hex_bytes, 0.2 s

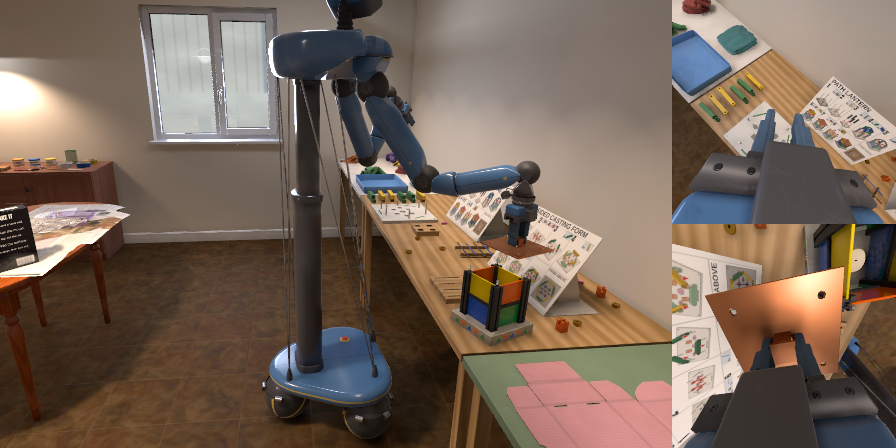R 592 494 1333, 0 100 0, -90 0 -44, 32. L 380 208 2304, 57 65 51, 67 0 -74, 26. Base. Camera 1523, 0 31 95, 100 -1 0

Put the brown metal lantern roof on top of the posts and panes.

813828803800800800D44800800800800800800B97800800800
